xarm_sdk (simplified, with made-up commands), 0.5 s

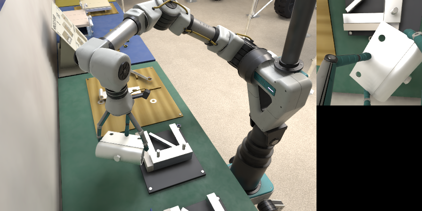R 618 -6 147, -5 -10 -99, 46 88 -11, 104, tips 0 -2 198, 78 38 202, -78 38 202. Base. Camera 658 509 730, -21 -72 -66, -96 28 0
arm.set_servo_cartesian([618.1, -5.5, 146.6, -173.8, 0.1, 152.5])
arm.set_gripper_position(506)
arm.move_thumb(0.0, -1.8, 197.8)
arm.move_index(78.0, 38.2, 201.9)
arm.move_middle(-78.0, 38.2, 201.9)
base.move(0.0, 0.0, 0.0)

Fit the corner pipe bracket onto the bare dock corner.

arm.set_servo_cartesian([507.3, 49.0, 149.6, -160.0, 0.0, 174.5])
arm.set_gripper_position(434)
arm.move_thumb(0.0, -1.6, 197.7)
arm.move_index(53.0, 34.8, 206.7)
arm.move_middle(-52.3, 33.8, 206.6)
base.move(-0.1, -0.1, 0.0)
